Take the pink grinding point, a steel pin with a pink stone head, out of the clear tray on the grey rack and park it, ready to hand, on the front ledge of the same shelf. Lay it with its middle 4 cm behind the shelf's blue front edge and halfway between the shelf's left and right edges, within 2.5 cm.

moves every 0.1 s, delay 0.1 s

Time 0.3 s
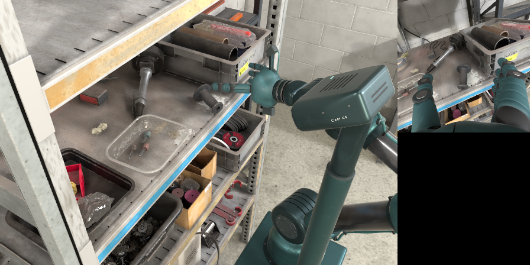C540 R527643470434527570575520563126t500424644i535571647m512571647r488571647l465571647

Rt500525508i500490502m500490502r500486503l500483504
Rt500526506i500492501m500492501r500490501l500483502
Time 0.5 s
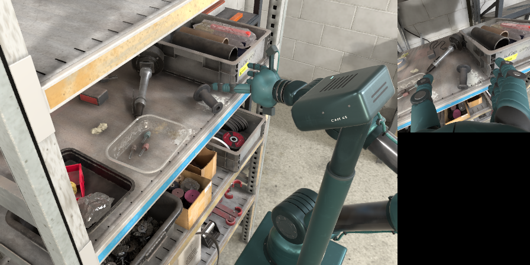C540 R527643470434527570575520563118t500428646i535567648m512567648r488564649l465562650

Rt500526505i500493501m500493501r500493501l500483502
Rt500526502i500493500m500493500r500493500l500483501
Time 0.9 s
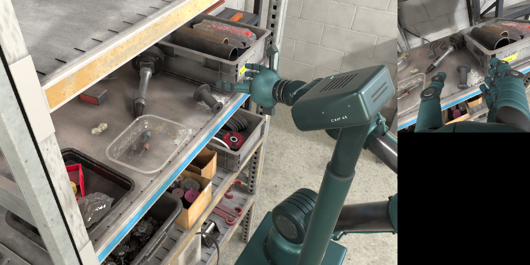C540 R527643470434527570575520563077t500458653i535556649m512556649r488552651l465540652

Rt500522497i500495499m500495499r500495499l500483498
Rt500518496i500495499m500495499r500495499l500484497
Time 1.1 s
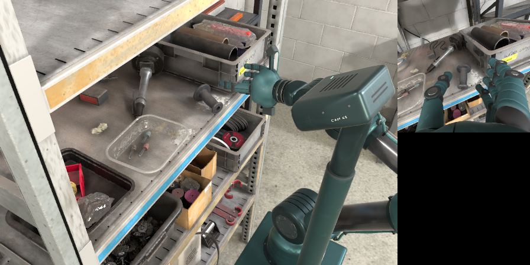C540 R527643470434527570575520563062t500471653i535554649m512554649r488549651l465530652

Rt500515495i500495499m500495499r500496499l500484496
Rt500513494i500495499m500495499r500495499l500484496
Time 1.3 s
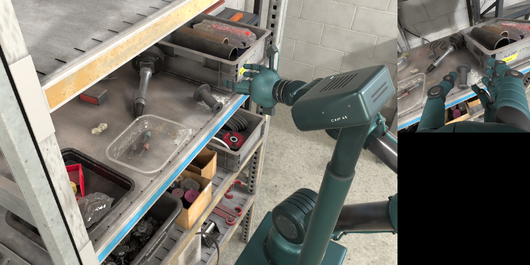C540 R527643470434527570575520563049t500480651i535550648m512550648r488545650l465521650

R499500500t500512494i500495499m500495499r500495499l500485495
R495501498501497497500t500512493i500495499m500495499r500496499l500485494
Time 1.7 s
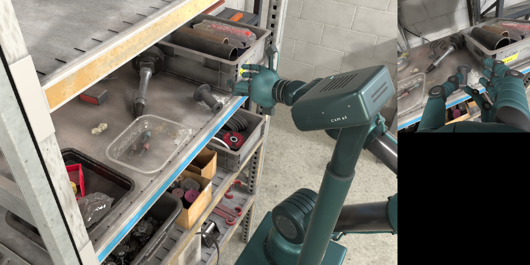C540 R526643470433528569574519564033t500491646i535545647m512545647r488541649l465505645

R479503490502489490500r500496498l500487492
R476502489503487488500r500498499l500488491
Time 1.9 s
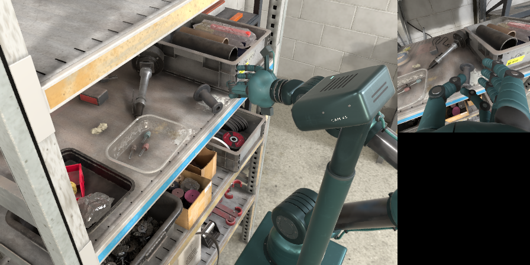C540 R522644468430531564570513570024t500498641i535543647m512543647r488538647l465494640

R475502488504485488500l500490492
R475503488504485488500l500493493
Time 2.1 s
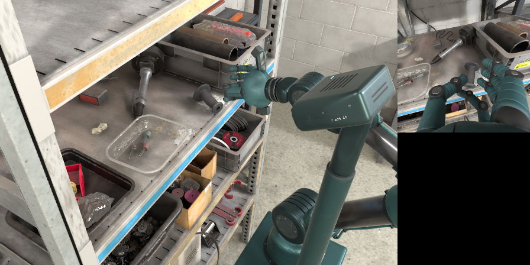C540 R517644465427536558564505576022t500499640i535543647m512543647r488536647l465487635

R476503487504484488500l500496494
R476502487505484488500l500497495
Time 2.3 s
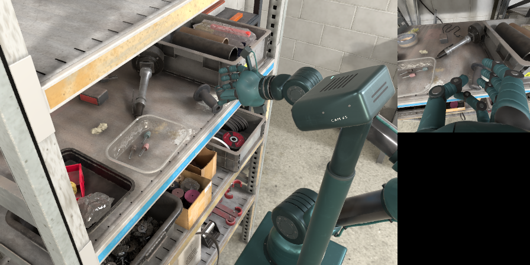C540 R512645463425541552556498583021t500500639i535543647m512543647r488536647l465483630

R477503487505484489500l500498495
R479503487505484489500l500498495
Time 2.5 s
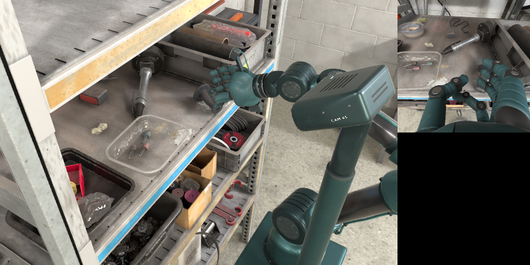C540 R509645461424545546548492587021t500500639i535543647m512543647r488536647l465482628

R480502487505484490500l500498495
R481503488505484490500l500498495
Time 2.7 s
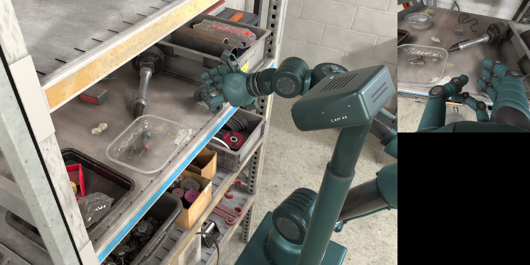C540 R504646458422550538535484592021t500500639i535543647m512543647r488536647l465480624

R482503488505483490500l500498495
R483503488505483491500l500499495
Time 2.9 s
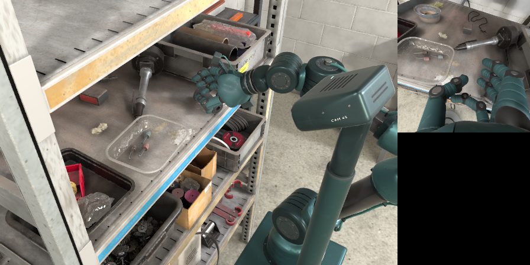C540 R500647455422554531523478595021t500500639i535543647m512543647r488536647l465479621

R484503489506483491500l500499495
R485503489506483491500l500499495
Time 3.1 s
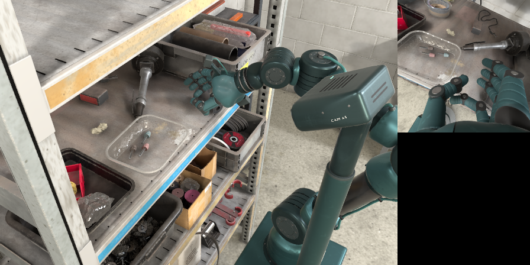C540 R497647453423558524510474596021t500500639i535543647m512543647r488536647l465478618

R486503489506483492500l500499495
R487503490506483492500l500499495
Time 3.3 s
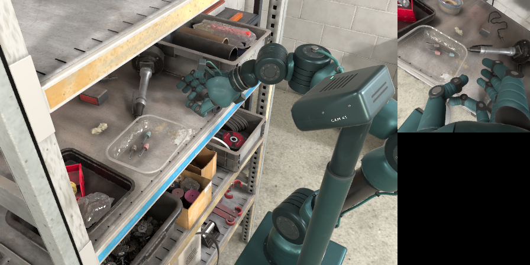C540 R495648451424562519500470595021t500500639i535543647m512543647r488536647l465478616

R488504490506483492500l500500495
R488504491506483493500l500500495
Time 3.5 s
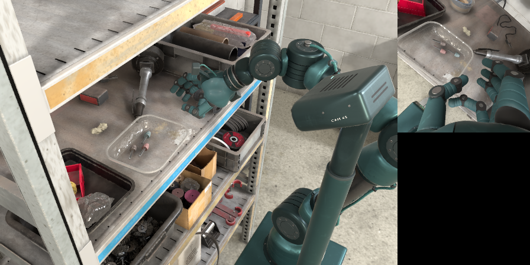C540 R491649448426566512484465592021t500500639i535543647m512543647r488536647l465477612

R489503492506483493500l500500495
R490504493506482493500l500500495
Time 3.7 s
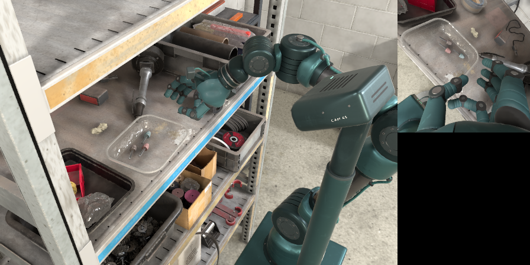C540 R490649447428569508474463589021t500500639i535543647m512543647r488536647l465477610

R491503493506482494500l500500495
R492504493506482494500l500500495
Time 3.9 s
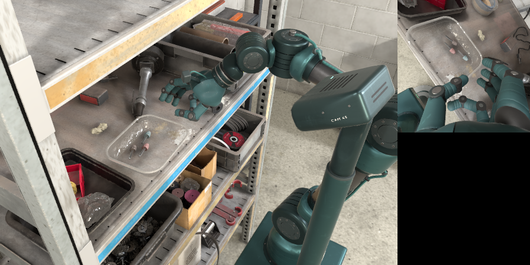C540 R487651445431573500458460582021t500500639i535543647m512543647r488536647l465477606

R492504493506482494500l500500495
R492504494506482494500l500501495
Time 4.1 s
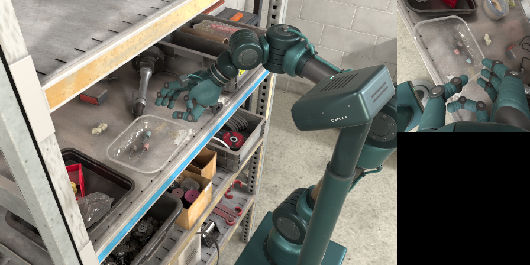C540 R486651443435576495447459574021t500500639i535543647m512543647r488536647l465477603

R492504495506482495500l500501495
R493505495506482495500
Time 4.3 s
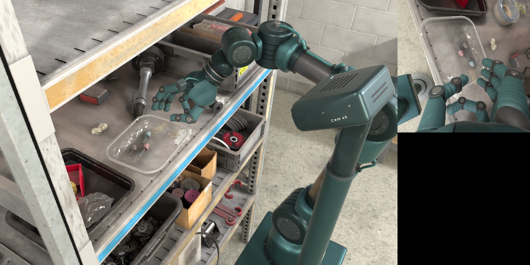C540 R484652442439579491437458565021t500500639i535543647m512543647r488536647l465478600

R493505496506482495500
R493505496506481495500
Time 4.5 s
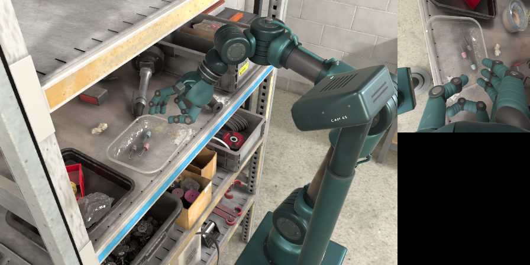C540 R483653441443581487427458555021t500500639i535543647m512543647r488536647l465478597

R493504496506482496500
R492504496506483497500
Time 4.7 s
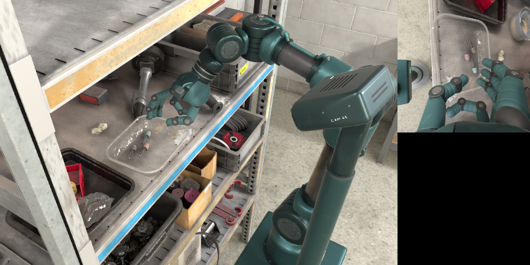C540 R482654440448584483420458543021t500500639i535543647m512543647r488536647l465478597

R492504496505484497500
R492504497504485497500
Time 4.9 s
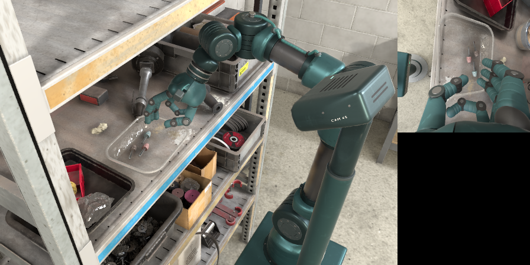C540 R480655439452585481415458531021t500500639i535543647m512543647r488536647l465478597

R493503497504488498500
R493502496503490498500
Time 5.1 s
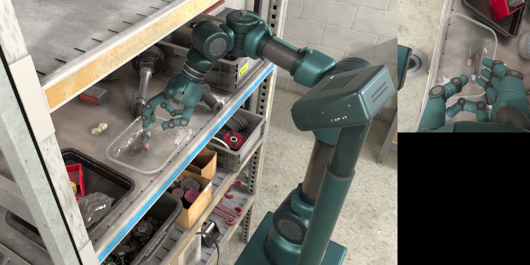C540 R479655439455587479412459523021t500500639i535543647m512543647r488536647l465478597

R495501496503492498500
R495501498502494499500
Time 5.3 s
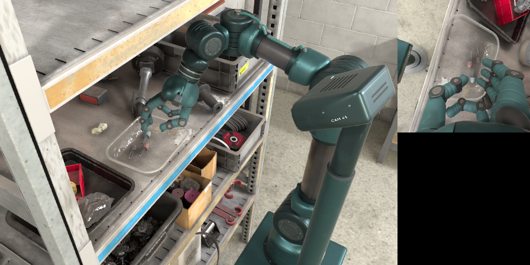C540 R477656438458588478409460514021t500500639i535543647m512543647r488536647l465478597

R497500498501496500500
R498501499
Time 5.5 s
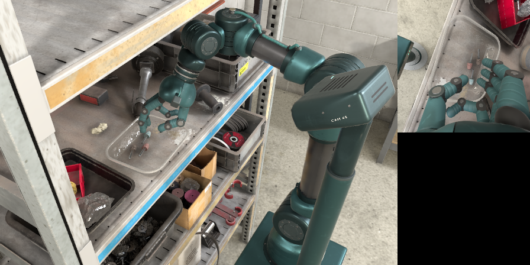C540 R477656437459589478409461510021t500500639i535543647m512543647r488536647l465478597

R499500499500499500500
hold
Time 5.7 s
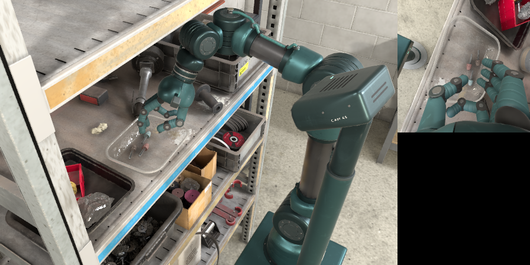C540 R476656437460589477409461509021t500500639i535543647m512543647r488536647l465478597

R500500500
hold
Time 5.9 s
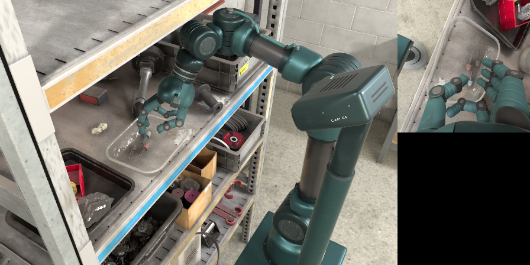C540 R476656437460589477409461509021t500500639i535543647m512543647r488536647l465478597

hold
R497504498
R493509496499500499500
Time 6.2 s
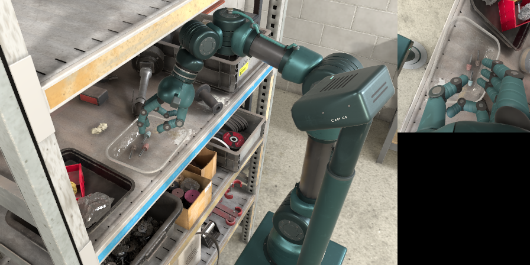C540 R476657437460589477409461509021t500500639i535543647m512543647r488536647l465478597

R490515494
R488518494499500499500
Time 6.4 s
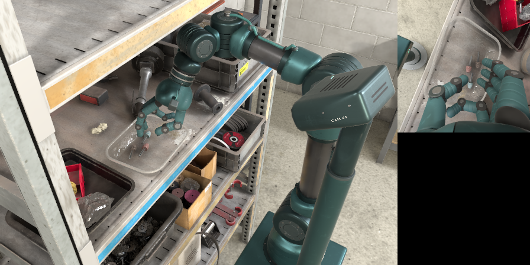C540 R474660436461589476408462509021t500500639i535543647m512543647r488536647l465478597

R490519494499499499500
R491519496
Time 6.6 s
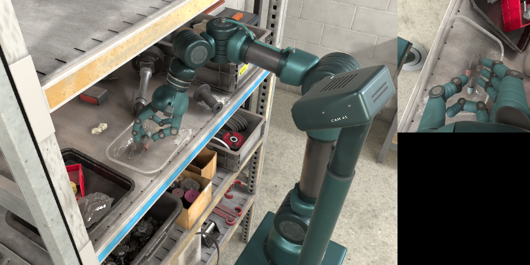C540 R471663434461589476408462509021t500500639i535543647m512543647r488536647l465478597

R495516497
R497513499500500500500
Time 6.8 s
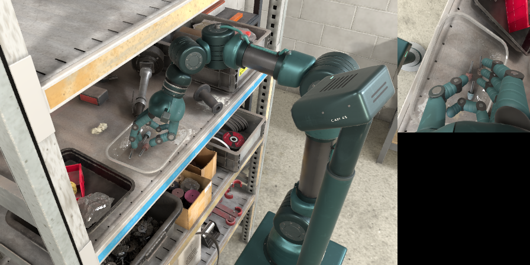C540 R470667434462589475408463509021t500500639i535543647m512543647r488536647l465478597

R498509500
R499507500
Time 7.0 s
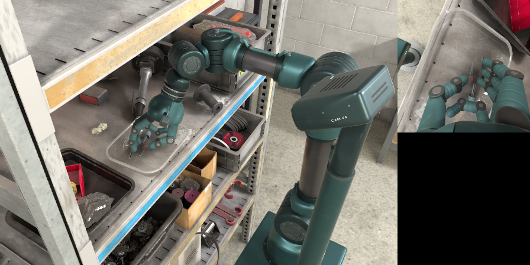C540 R470669434462589475408463509021t500500639i535543647m512543647r488536647l465478597

hold
Rt500498501
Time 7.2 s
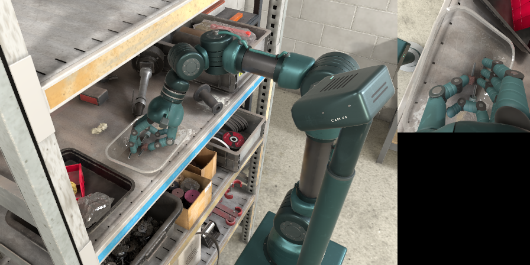C540 R470670434462589475408463509019t500502638i535543647m512543647r488536647l465478597

R499501500t500495502
Rt500492504
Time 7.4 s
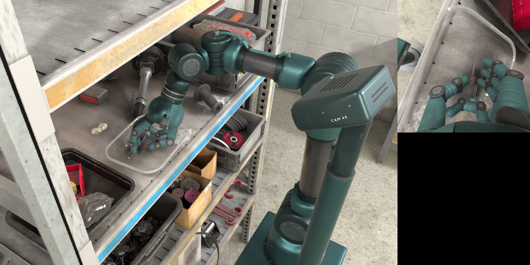C540 R470670434462589475408463509019t500502638i535543647m512543647r488536647l465478597

Rt500489506
hold
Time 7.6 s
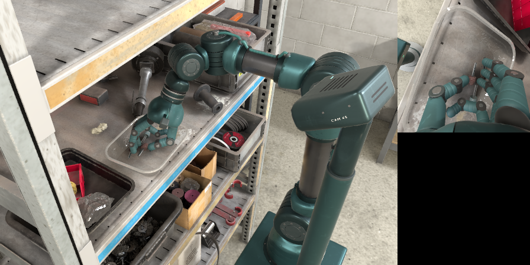C540 R470670434462589475408463508020t500501638i535543647m512543647r488536647l465478597

Rt500489506
Rt500489506
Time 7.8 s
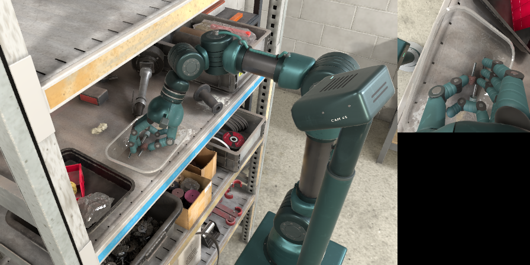C540 R470669434462589475408463508021t500500638i535543647m512543647r488536647l465478597

Rt500489506
hold
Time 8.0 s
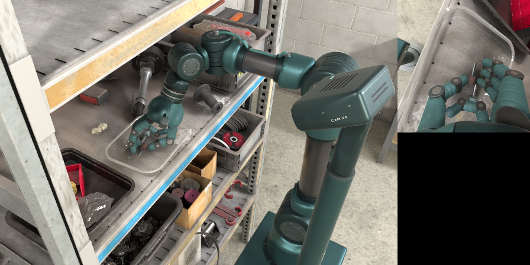C540 R470669434462589475408462508021t500500639i535543647m512543647r488536647l465478597

Rt500489506
hold
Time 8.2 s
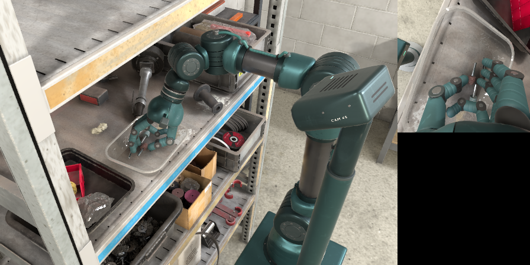C540 R470669434462589475408462508021t500500639i535543647m512543647r488536647l465478597

Rt500489506
hold
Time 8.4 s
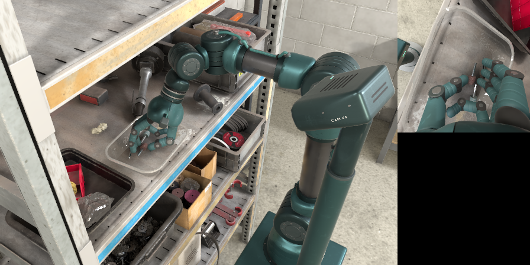C540 R470669434461589475408462508021t500500639i535543647m512543647r488536647l465478597

hold
Rt500489506
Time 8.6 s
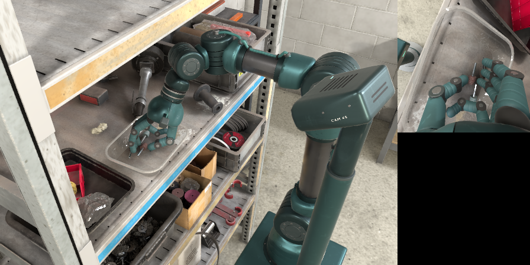C540 R470669434461589475408462508021t500500639i535543647m512543647r488536647l465478597

Rt500488506
hold
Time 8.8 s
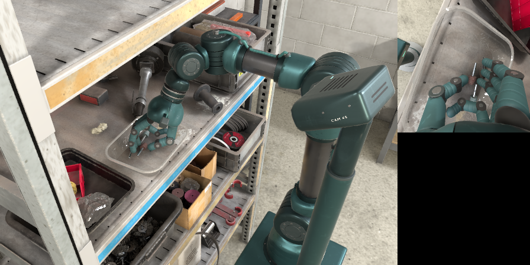C540 R470669434461589475408462508021t500500639i535543647m512543647r488536647l465478597

hold
hold
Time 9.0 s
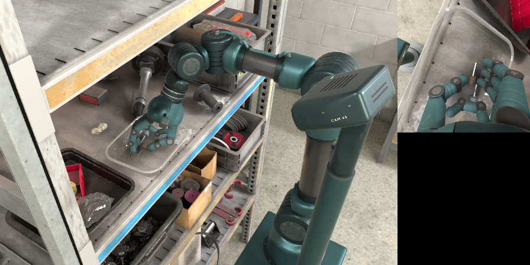C540 R470669434461589475408462508021t500500639i535543647m512543647r488536647l465478597

hold
hold
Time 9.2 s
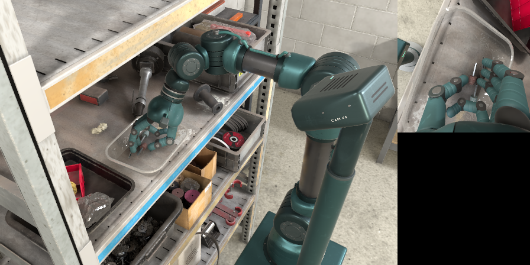C540 R470669434461589475408462508021t500500639i535543647m512543647r488536647l465478597

hold
hold
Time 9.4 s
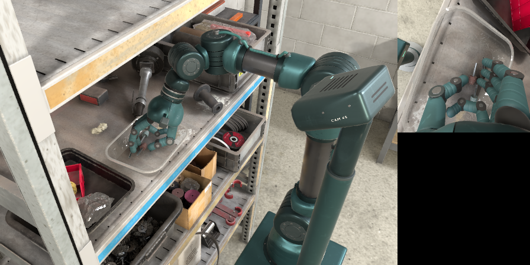C540 R470669434461589475408462508021t500500639i535543647m512543647r488536647l465478597

Rt500487506
hold
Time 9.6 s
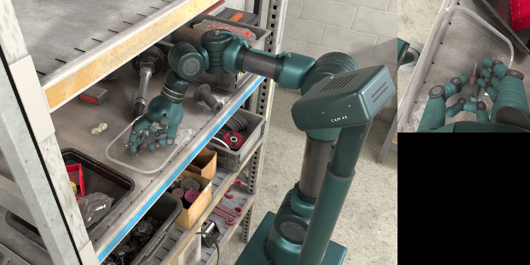C540 R470669434461589475408462508021t500500639i535543647m512543647r488536647l465478597

hold
hold
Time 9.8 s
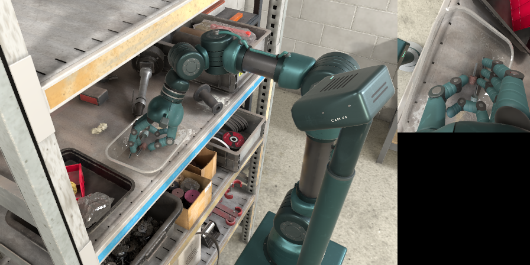C540 R470669434461589475408462508021t500500639i535543647m512543647r488536647l465478597

hold
hold
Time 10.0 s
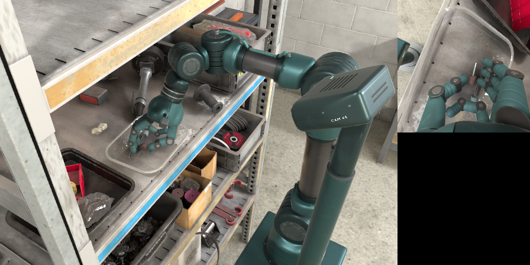C540 R470669434461589475408462508022t500499639i535543647m512543647r488536647l465478597

hold
Rt500488506
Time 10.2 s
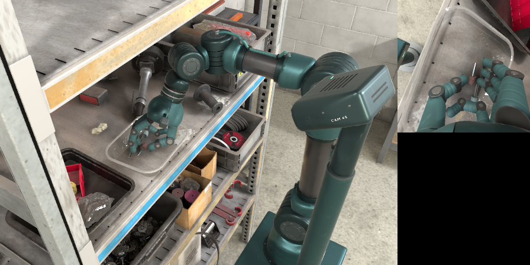C540 R470669434461589475408462508022t500499639i535543647m512543647r488536647l465478597

hold
hold
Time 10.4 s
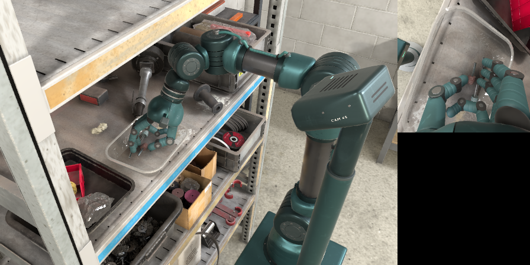C540 R470669434461589475408462508022t500499639i535543647m512543647r488536647l465478597

hold
hold
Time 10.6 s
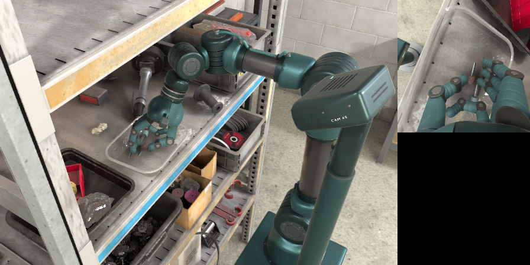C540 R470669434461589475408462508022t500499639i535543647m512543647r488536647l465478597

hold
Rt500489506
